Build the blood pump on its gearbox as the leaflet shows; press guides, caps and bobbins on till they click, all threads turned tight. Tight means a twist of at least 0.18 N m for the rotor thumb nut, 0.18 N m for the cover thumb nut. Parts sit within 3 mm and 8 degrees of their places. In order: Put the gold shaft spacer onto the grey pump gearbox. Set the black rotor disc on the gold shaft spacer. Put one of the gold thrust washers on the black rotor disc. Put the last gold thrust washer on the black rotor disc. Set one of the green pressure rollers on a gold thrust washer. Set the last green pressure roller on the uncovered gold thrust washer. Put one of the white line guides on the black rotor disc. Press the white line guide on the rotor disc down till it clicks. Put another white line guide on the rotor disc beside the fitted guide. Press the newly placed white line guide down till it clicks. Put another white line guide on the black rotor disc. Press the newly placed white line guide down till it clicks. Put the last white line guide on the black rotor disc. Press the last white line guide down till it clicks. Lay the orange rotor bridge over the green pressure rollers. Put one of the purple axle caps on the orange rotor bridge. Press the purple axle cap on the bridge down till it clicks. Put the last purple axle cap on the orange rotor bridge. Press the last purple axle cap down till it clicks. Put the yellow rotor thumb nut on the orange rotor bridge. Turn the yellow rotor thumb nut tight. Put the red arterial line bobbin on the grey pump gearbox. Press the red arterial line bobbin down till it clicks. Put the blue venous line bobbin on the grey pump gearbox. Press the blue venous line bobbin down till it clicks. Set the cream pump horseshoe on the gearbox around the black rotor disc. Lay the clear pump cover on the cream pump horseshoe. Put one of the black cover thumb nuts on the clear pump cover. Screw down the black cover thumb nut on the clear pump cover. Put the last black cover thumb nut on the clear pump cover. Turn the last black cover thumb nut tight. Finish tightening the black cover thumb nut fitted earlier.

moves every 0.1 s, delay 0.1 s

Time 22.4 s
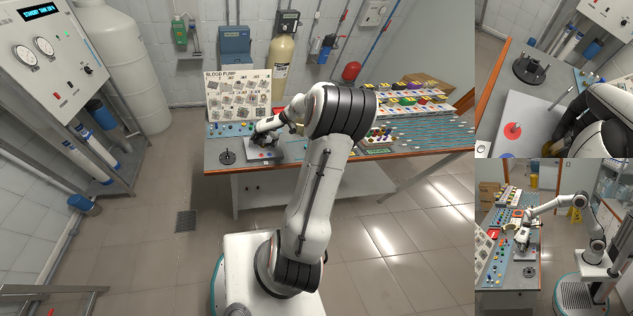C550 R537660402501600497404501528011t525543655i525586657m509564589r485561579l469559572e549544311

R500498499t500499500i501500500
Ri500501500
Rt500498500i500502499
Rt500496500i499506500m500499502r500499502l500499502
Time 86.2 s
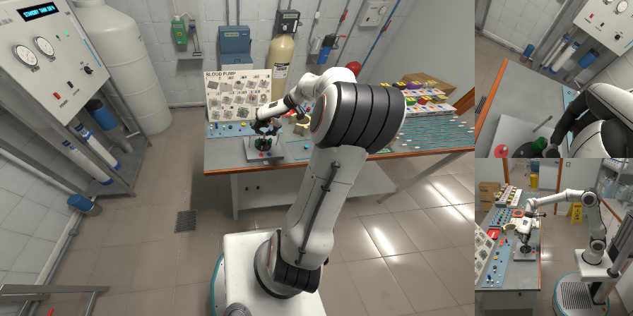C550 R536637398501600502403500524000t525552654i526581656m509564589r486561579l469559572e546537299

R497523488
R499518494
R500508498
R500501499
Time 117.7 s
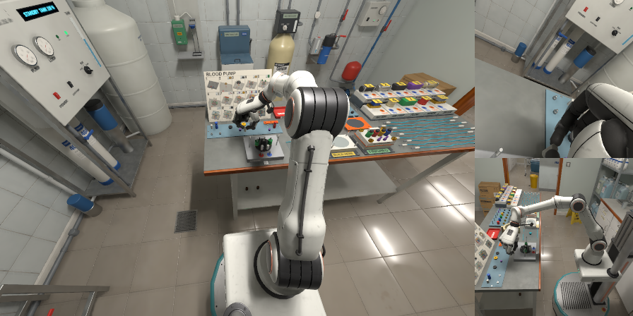C550 R515644418499600502404499527000t525551655i526580657m509564589r486561579l469560572e541546315

R539498483499498499500
R527504488
R515510493
R506509496
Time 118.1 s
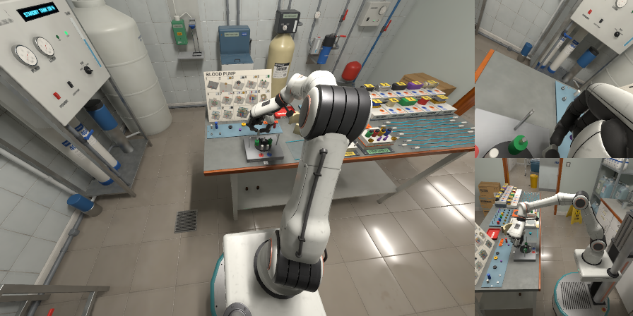C550 R532644411500600501403500525000t525551655i526580657m509564589r486561579l469560572e547545312

R502502498
hold
hold
hold
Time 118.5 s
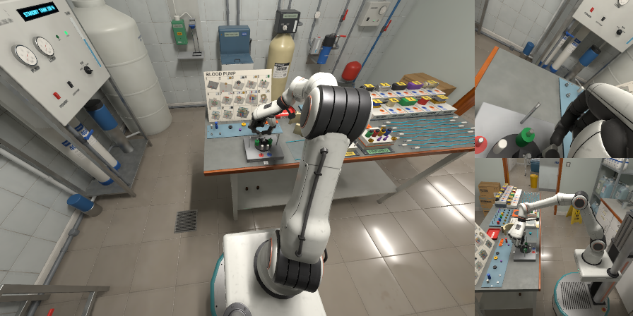C550 R533646411500600500403500525000t525551655i526580657m509564589r486561579l469560572e547545312

hold
R499499499
R499500499
hold
hold
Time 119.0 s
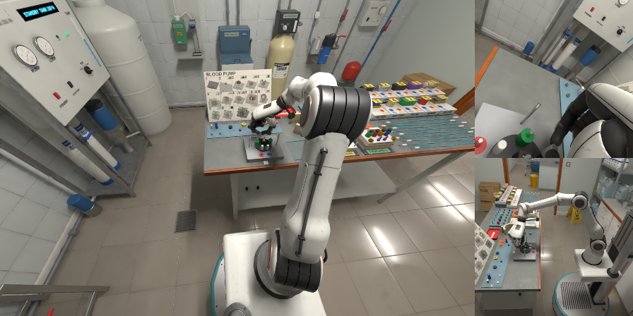C550 R533646411501600500403500525000t525551655i526580657m509564589r486561579l469560572e547545312

hold
R500500499500500501500
R500502499500500503500
R500504500
R500505500
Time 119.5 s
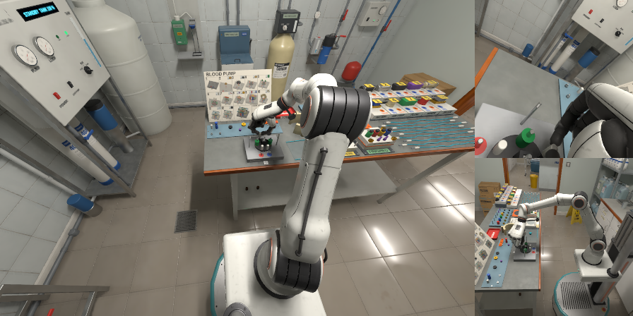C550 R532647411498600500403498525000t525551655i526580657m509564589r486561579l469560572e547545313

R500505499
R500505498
R501504499
R501504500
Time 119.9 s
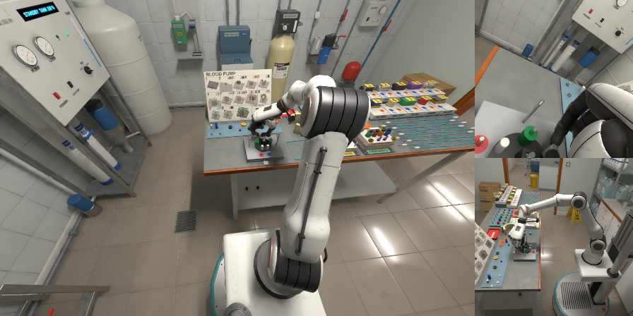C550 R532649411498600500403498525000t525551655i526580657m509564589r486561579l469560572e547546314

R500503499
R500501499
hold
R500499499
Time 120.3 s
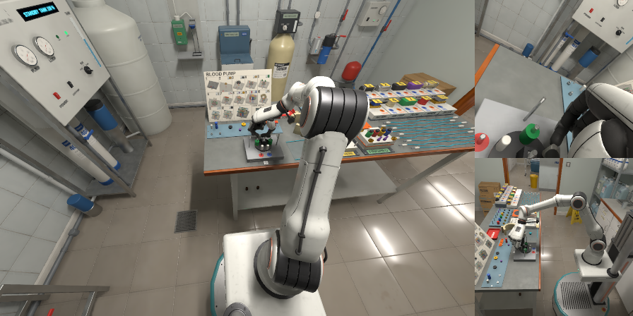C550 R532651411498600500403498525000t525551655i526580657m509564589r486561579l469560572e548546314

hold
Rt500503499i500497498
R500498499t500500501i500499500
Rt500499500i500501500
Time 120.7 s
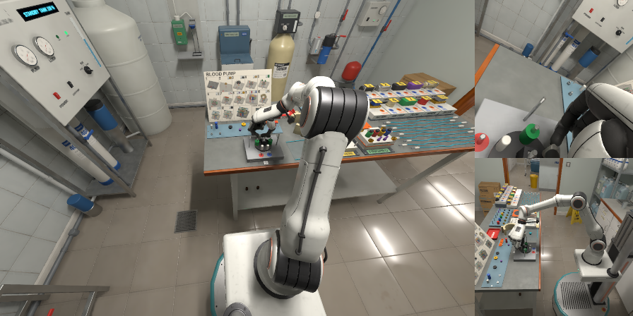C550 R532651411498600500403498525000t525551655i526580657m509564589r486561579l469560572e548546314

Rt500498500i500502500
Rt500498499i500502499
R500499498t500498499i500502499
R499499498
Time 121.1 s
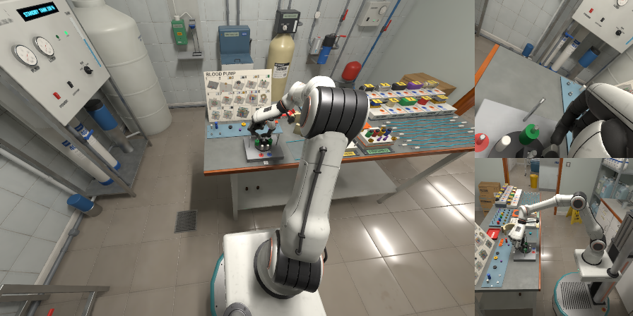C550 R532650411498600500403498525004t524548655i526583656m509564589r486561579l469560572e548546314

Rt500501500i500502500m500498507r500497504l501498505
Rt500501500m500497510r500496506l500498504
Rm500498511r500497510l501497508
Rm500500509r500500506l500499505
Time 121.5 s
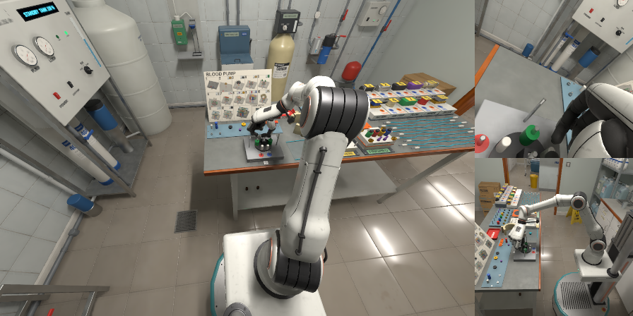C550 R532650411498600500403498525003t524549654i526585656m509561599r486557586l469557577e547546314

Rt500505500i500495500m500501507r500500508l501498508
Rl501499505
Ri500495500r500499504
Rt500503500i501495500
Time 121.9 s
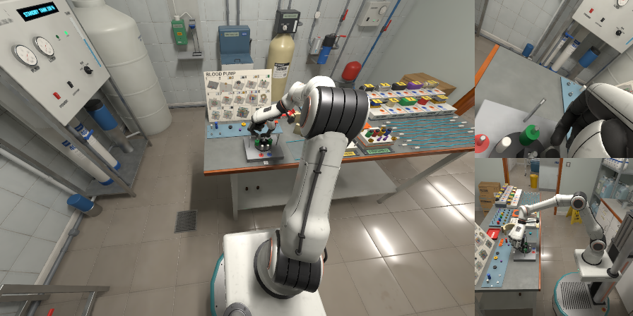C550 R532650411498600500403498525000t525553654i526581657m509561605r486557593l470555584e547546314

Rt500503500i501495500
R500500499t501503498i501496498l500500499
R500503498t502513493i502487492m500500496r500501496l500501497
R500506497t503522486i504479485m500499495r500500496l501500496
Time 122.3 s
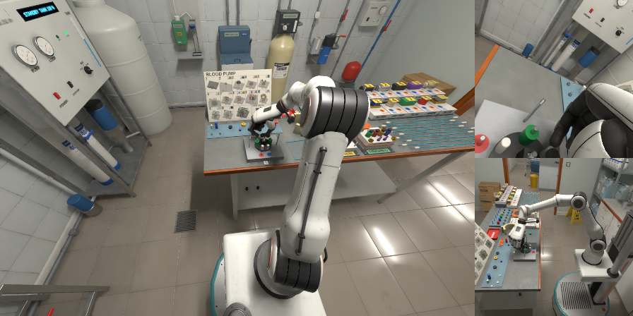C550 R532651411498600500403498525000t525553655i526579657m509562605r486557593l470556584e547546314

R500508497t504525485i505476484r500500496l501501496
R500510496t504526485i506475483m500500495r500500496l501501496
R500513495m500500495r500500496
R500514495r500501496l501501497
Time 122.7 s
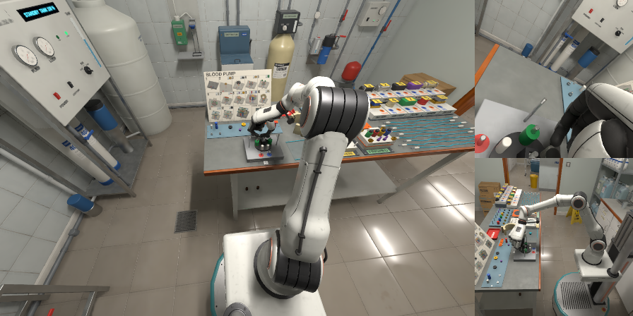C550 R532651411498600501403497525000t524553654i526579657m509561599r486557588l470557579e547546314

R500515495499499500500t504526486m500500496r500501496l500501497
R500516495m500500496r500501496l500501497
R500516494
Rm500501496r499501496l500501497
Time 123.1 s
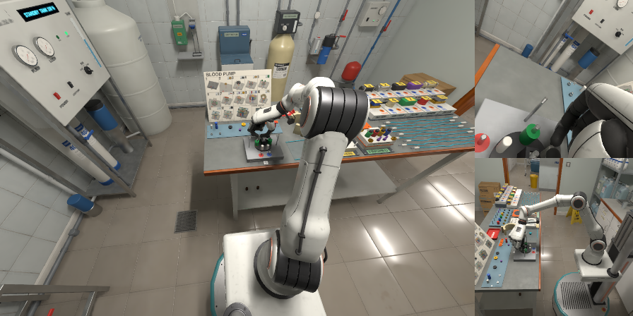C550 R532651411497600501403497524000t524553654i526580656m509561593r486558583l470558575e548546314

hold
hold
R500517494i505475484m500502498r500502499l500501499
hold
hold
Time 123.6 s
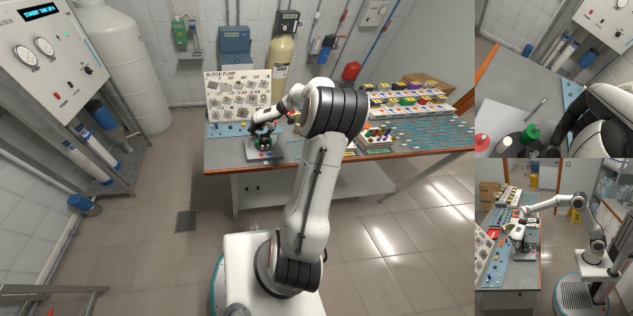C550 R532651411497600501403497524000t524553653i526580656m509563589r486560580l469559573e548546314

hold
R499516494
hold
hold
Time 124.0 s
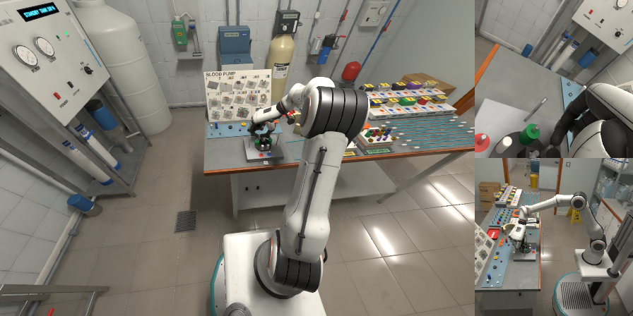C550 R532651411497600501403497524000t524553653i527580656m509564589r486560580l469560572e548546314

R500517494
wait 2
R500500499t502513494i502486493
Rt501500500i500499500
R501500498t500499499i500501499
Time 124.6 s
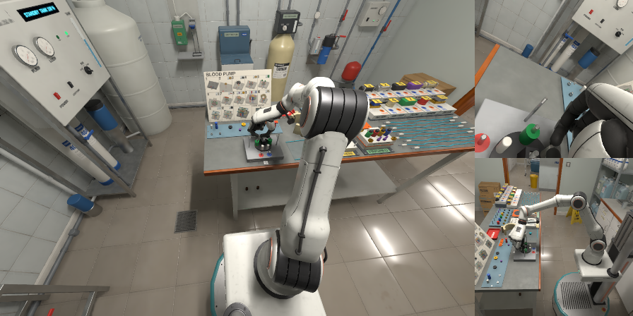C550 R532651411497600500403498524000t524553654i526579657m509564589r486560580l469560572e548547314

R501498498t500498500i500502500
Rt500497500i500503500
Rt500495500i499506500m500499503r500499502l500499502
Rt500496500i499506500m500499508r500498506l500500504
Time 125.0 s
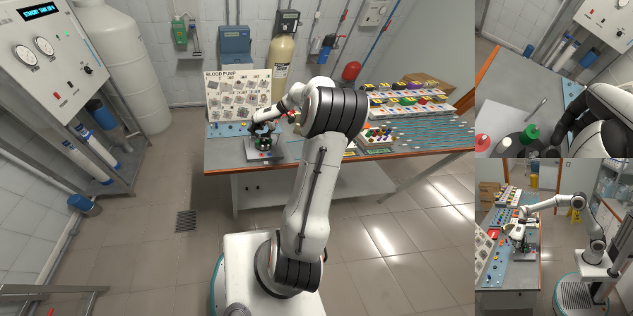C550 R532650410498600500403498524001t524551654i526582656m509564589r486560580l469560572e548546314

Rt500497500m500499508r500498505l500498505
R499498499t500498501m499500509r500498509l501497508
R497489501500501500500t500497501i499502500m499500508
R492481504500502500500m500499507r500499506l500500504
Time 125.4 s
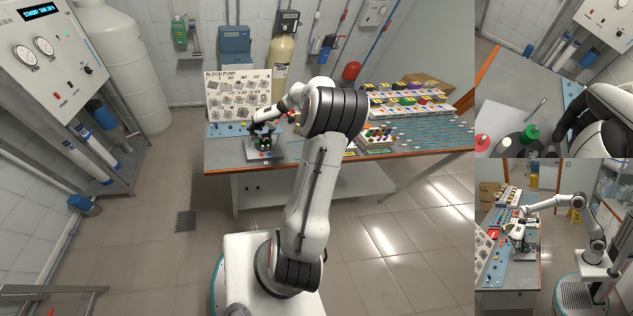C550 R532650410498600500403498524007t524547654i525587656m509563599r486557588l469557580e547546313

R479487510500508500500m500499505r500500503l501500502
R467498517500514500500r500500503l501500502
R461504520500517499500i500499500
R459504521501517499500l500499501
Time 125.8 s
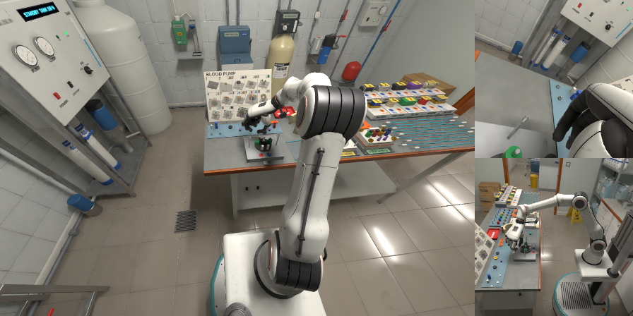C550 R521646417498600499408498539010t524545655i525589657m509561605r486557593l470556583e542545313

R458503522502517500500l500499501
R458503523502518500500
R458503522501518500500
R457503522502517500500
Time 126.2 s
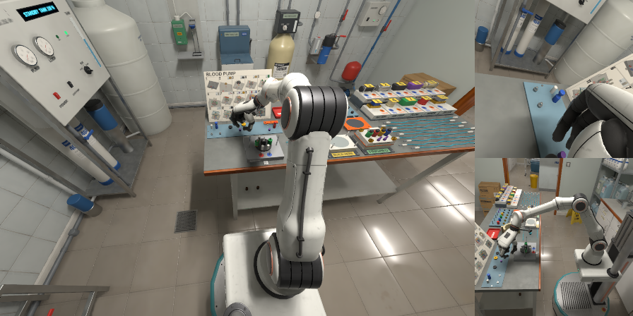C550 R505648425499600499419500559009t524545655i525589657m509561605r486557594l470555585e536545314

R458504522502517499500
R457504523502518499500
R457503523502517500500
R459503522502517500500
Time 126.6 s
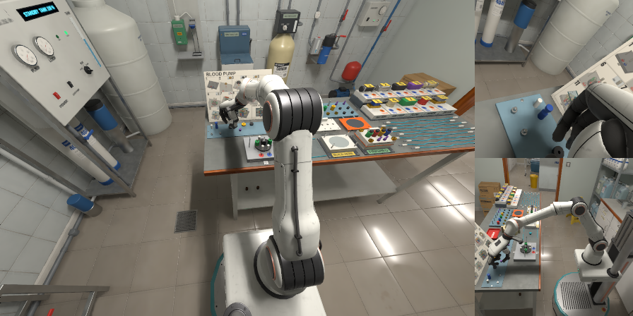C550 R484650437500600499440501580009t524545655i525589657m509561605r486557594l470555585e525550319

R460504522502517499500
R461504521502516499500
R470506516502512500500
R482508509502507500500
